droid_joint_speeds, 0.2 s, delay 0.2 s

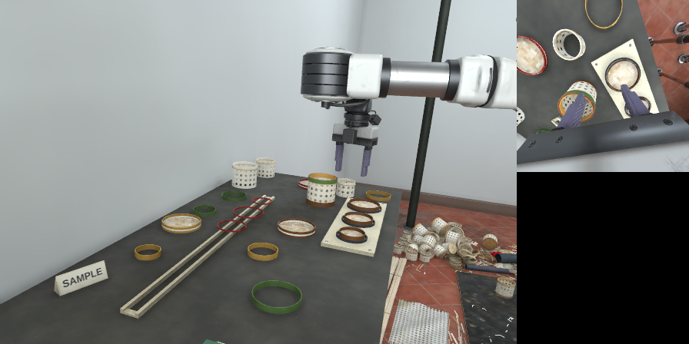R joints -19 89 94 116 92 87 8, 581 -278 106, 0 0 -100, -96 26 0, 64. Torso joints 618. Base. Camera 438 802 357, 35 -90 -25, -93 -37 5

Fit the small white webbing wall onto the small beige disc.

[0.49, -0.12, 0.02, -0.57, 0.08, -0.02, 0.08, 0.42, 0.001, 0.000, 0.000, 0.00]
